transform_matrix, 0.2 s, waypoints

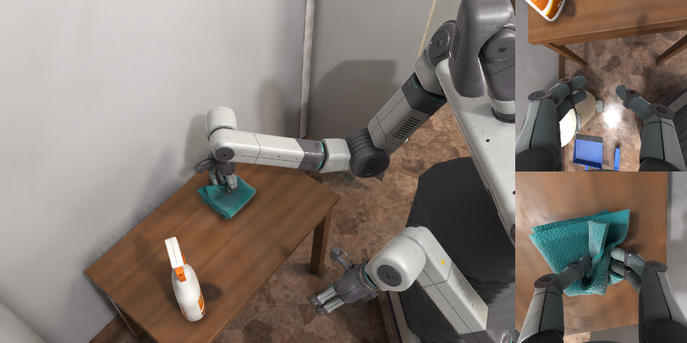R 715 -288 480, 8 4 -100, 54 -84 0, 28, tips 0 -22 145, 12 22 147, -12 23 147. L 494 104 570, 46 -18 -87, -72 -65 -25, 42, tips 0 30 145, 12 -29 147, -12 -29 147. Camera 646 531 1567, -2 -62 -78, -100 8 -3
right matrix: 0.835 0.544 0.075 0.715 0.543 -0.839 0.044 -0.288 0.087 0.004 -0.996 0.480; gripper: 0.028; thumb: 0.000 -0.022 0.145; index: 0.012 0.022 0.147; middle: -0.012 0.023 0.147
left matrix: 0.521 -0.716 0.465 0.494 -0.737 -0.652 -0.179 0.104 0.431 -0.249 -0.867 0.570; gripper: 0.042; thumb: 0.000 0.030 0.145; index: 0.012 -0.029 0.147; middle: -0.012 -0.029 0.147

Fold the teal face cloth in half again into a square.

right matrix: 0.800 0.595 0.077 0.713 0.596 -0.803 0.005 -0.283 0.065 0.041 -0.997 0.481; gripper: 0.019; thumb: 0.000 -0.018 0.146; index: 0.012 0.016 0.147; middle: -0.012 0.017 0.147
left matrix: 0.521 -0.716 0.465 0.493 -0.737 -0.652 -0.179 0.104 0.431 -0.249 -0.867 0.569; middle: -0.012 -0.029 0.146
